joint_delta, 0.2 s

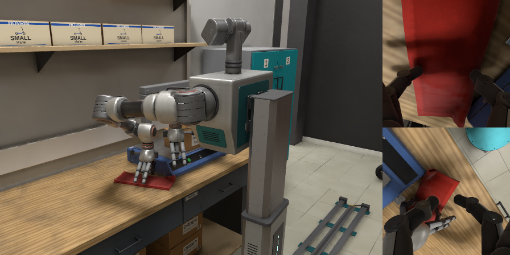R joints 76 9 -89 114 -109 102 144, 342 0 175, 12 -10 -99, -76 64 -16, 22, tips 0 -21 145, 23 102 129, 0 19 147, -23 102 130. L joints 84 10 -118 80 -91 61 -1, 497 20 35, 0 2 -100, 30 -96 -2, 70, tips 0 45 145, 23 -102 130, 0 -43 147, -23 -102 129. Torso joints 847. Base. Camera -531 1085 706, 56 -78 -27, -81 -58 0

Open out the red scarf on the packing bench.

R500500500500500500500501t500500500i500500500m500500500r500501499 L494498498494497497498501t500499500i500499499m500500500r500500500 B500500500
